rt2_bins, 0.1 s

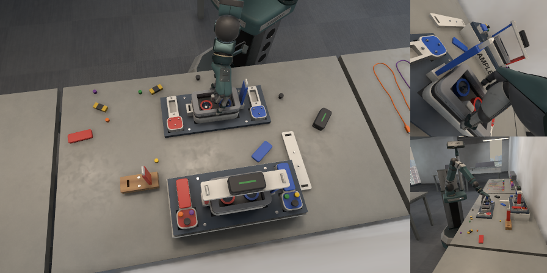R 474 347 81, 25 -12 -96, 51 86 2, 60, tips 14 -4 124, 15 96 126, 6 45 63. Base. Camera 806 657 826, -27 -28 -92, -77 64 3

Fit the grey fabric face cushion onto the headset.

0 128 128 126 128 128 128 135 128 128 128 128 128 128 128 128 128 128 128 128
